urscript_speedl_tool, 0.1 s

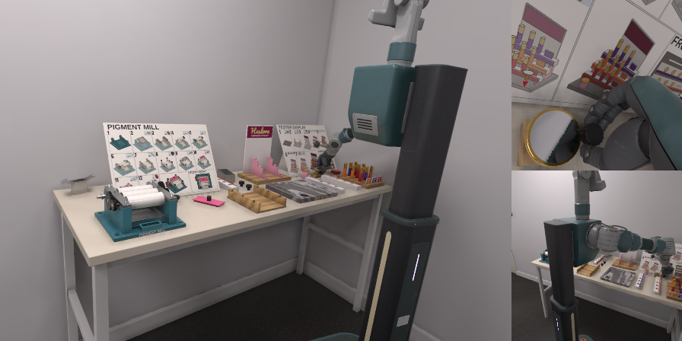R 414 389 1715, 2 100 0, -18 1 98, 18, tips 15 28 124, 24 62 126, 7 61 125, -9 40 59, -21 39 53. Base. Camera 1213, 2 24 97, 100 -9 0

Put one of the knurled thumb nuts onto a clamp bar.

speedl(in_tool([-0.001, -0.003, -0.152, 0.00, 0.00, 0.00]), a=5)
rq_move(245)
set_thumb([0.000, 0.000, 0.000])
set_index([0.000, 0.000, 0.000])
set_middle([0.000, 0.000, 0.000])
set_ring([0.000, 0.000, 0.000])
set_little([-0.003, 0.011, -0.016])
set_base([0.000, 0.000, 0.00])
